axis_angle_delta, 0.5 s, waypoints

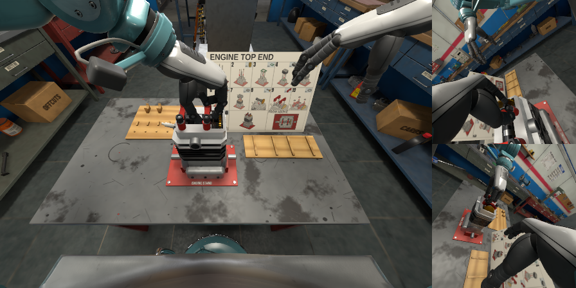R 431 -216 329, 0 0 -100, 50 87 0, 96, tips 16 -12 123, 21 105 124, 4 106 126. L 405 20 281, 0 0 -100, -32 95 0, 10, tips 16 -29 124, 16 -65 126, 6 -43 74. Base. Head 0 55. Camera 181 0 495, 57 0 -82, 0 -100 0

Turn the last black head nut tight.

right gripper: 9.6; thumb: 0.0 0.0 0.1; index: 0.0 0.1 0.0; middle: 0.0 0.0 0.0
left position: 0.0 0.0 0.0; gripper: 0.0; thumb: -0.1 -0.7 0.0; index: 0.0 1.0 0.0; middle: 0.0 0.0 0.0
base: 0.0 0.0 0.0
head: -0.1 0.1
